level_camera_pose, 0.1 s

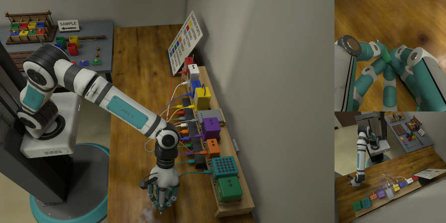R -9 801 236, -6 82 -57, 8 57 82, 11, tips 0 -25 146, 12 -4 147, 6 6 146, -5 6 146, -11 -5 148. Base. Camera 906, 1 78 63, 100 -1 0
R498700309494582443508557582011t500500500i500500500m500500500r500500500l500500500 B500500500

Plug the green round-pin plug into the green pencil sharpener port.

R498700308494582443508558581000t500509496i484505491m491489492r509489491l517507490
